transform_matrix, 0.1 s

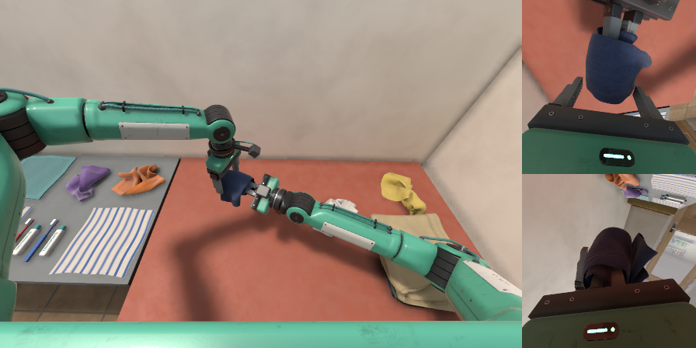R 553 72 1057, 43 90 1, -82 39 -41, 8. L 564 104 1066, 2 1 -100, -91 42 -1, 89. Base. Head 0 48. Camera 135 0 1571, 67 0 -75, 0 -100 0
right matrix: 0.373 -0.822 0.431 0.553 -0.172 0.395 0.903 0.072 -0.912 -0.411 0.006 1.057; gripper: 0.008
left matrix: -0.420 -0.907 0.017 0.564 -0.907 0.421 0.011 0.104 -0.017 -0.010 -1.000 1.066; gripper: 0.089
base: 0.000 0.000 0.000
head: -0.001 0.839

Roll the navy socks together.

right matrix: 0.375 -0.821 0.431 0.553 -0.171 0.395 0.902 0.072 -0.911 -0.412 0.008 1.057; gripper: 0.009
left matrix: -0.421 -0.907 0.018 0.565 -0.907 0.421 0.010 0.104 -0.017 -0.012 -1.000 1.051; gripper: 0.086
base: 0.000 0.000 0.001
head: -0.003 0.839
